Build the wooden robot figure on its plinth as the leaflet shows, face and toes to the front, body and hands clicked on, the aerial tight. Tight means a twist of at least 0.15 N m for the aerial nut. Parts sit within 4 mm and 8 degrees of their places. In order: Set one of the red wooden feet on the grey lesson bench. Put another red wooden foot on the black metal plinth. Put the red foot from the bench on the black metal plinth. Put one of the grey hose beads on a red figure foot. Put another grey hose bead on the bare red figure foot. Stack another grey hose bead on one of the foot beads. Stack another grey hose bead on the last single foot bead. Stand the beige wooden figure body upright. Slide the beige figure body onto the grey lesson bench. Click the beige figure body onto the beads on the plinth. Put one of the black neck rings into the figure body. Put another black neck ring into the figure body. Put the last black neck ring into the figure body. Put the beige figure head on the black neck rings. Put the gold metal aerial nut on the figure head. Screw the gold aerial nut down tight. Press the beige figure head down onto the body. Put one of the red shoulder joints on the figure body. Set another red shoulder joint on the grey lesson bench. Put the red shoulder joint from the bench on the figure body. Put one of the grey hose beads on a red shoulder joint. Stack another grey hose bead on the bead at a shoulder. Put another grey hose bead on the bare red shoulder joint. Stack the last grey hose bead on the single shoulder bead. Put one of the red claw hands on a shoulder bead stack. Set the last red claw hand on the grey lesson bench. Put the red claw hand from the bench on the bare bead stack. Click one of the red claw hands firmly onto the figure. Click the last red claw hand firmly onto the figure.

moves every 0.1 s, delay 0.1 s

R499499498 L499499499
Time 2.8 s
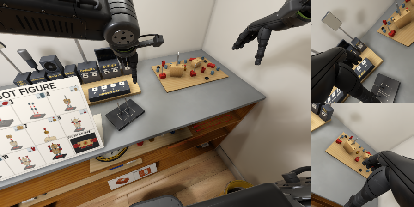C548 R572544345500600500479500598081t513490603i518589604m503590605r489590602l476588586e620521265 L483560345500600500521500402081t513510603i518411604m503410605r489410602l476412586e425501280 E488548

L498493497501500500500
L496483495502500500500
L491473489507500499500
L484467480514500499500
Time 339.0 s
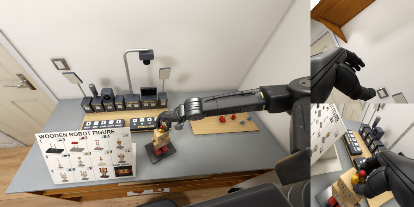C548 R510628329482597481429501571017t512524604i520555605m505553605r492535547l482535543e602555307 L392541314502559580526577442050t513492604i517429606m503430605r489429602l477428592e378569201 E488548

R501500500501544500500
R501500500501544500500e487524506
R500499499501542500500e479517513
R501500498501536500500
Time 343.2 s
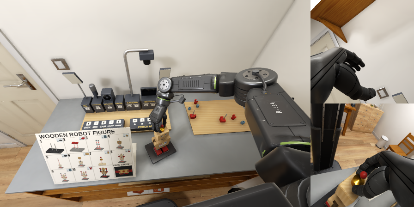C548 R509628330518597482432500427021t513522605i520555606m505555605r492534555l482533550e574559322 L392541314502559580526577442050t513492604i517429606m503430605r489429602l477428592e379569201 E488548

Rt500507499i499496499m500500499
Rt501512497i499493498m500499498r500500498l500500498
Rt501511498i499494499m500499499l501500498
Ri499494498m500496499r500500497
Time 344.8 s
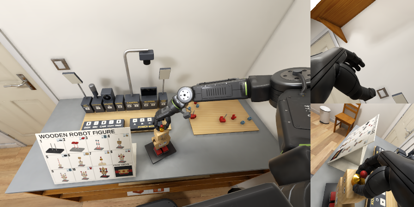C548 R510628331498597475401500511018t512524604i521554606m505554605r492535548l482534543e593554314 L392541314502559580526577442050t513492604i517429606m503430605r489429602l477428592e379569202 E488548

R503500497500539500500e511488492
R502500496500538501500e518510487 Le500500501
R501500496500539501500
R502500498500541501500
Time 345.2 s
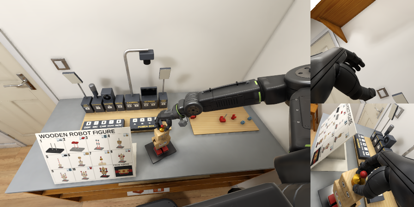C548 R510628330488597478415501552018t512523604i521554605m505554605r492535547l482535543e598549310 L392541314502559580526577442050t513492604i517429606m503430605r489429602l477428592e379569202 E488548

R503500499501543501500
R502500500501543501500
R501499499502543501500
R501499499501543500500e488524505
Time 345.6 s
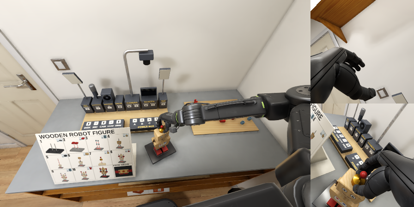C548 R510628330478597486448501585018t512523604i521554605m505554604r492535547l482535543e603561305 L392542314502559580526577442050t513492604i517429606m503430605r489429602l477428592e378570202 E488548

R501499499501542500500t504513497r500501500e480518512
R501500499501537500500
R501500498501529500500
R501499498500518500500
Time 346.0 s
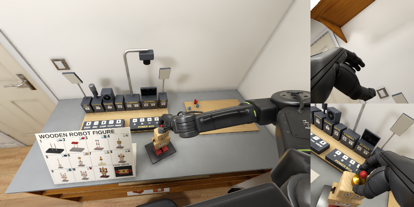C548 R510628330474597498490500600018t513523604i521554605m505554604r492536547l482535543e599567308 L392541314502559580526577442050t513492604i517429606m503430605r489429602l477428592e379570202 E488548

hold
Rt503511497i498492498m500496499
Rt503509498i498493498m500497499
hold
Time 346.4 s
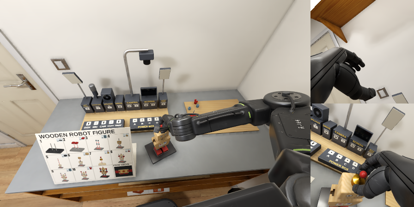C548 R510628330474597500502500600018t513523604i520554606m505554605r492536547l482535543e596569309 L392541314502559580526577442050t513492604i517429606m503430605r489429602l477428592e379570202 E488548

hold
Rt501505499i499496499m500499500
R501499499500498500500t499500500i501500500m500500501
R501498499500490500500t500499500i500501500m500501500e505491498
R501498500500480500500t500499500i500502500m500502500
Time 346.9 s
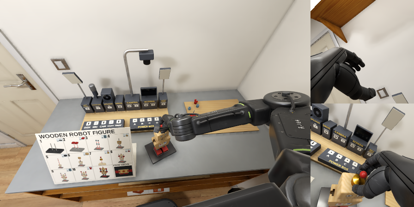C548 R510628330474597500501500600020t513522605i520555606m505554605r492536547l482535543e596569309 L392541314502559580526577442050t513492604i517429606m503430605r489429602l477428592e379570202 E488548

R501499501500465500500t500498500i500502500m500503500
R501499501500453500500t500497500i500503500m500503500
R500499500500444500500t500497500i500503500m500503500e515467494
R500499500500442501500t500498500i500504500r500500501l500500501
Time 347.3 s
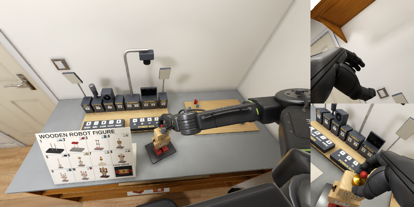C548 R510628330476597491469501595025t513520605i520558606m505557605r492536547l482535543e601564307 L392541314502559580526577442050t513492604i517429606m503430605r489429602l477428592e379570202 E488548

R499498502500447502500i500502500r500498502
R499497503500454502500m500501500r500498502e482460516 Le500499501
R499497505501460501500r500500502l500500501e484481512
R499498504501458500500m500502500r500500501e488505509
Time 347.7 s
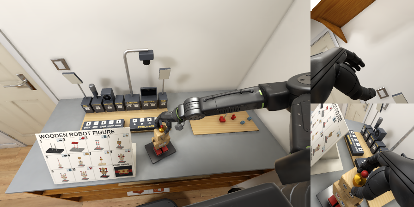C548 R510628329486597478419501559029t513518605i520561606m505559605r492534549l482535544e600551309 L392541314502559580526577442050t513492604i517429606m503430605r489429602l477428592e378570202 E488548

R498498501500452501500m500501500r500500503l500500501
R498498499499445502500r500499504l501498503
R497497498499441503500l500499503
R497498498499439502500r500499502e458518522
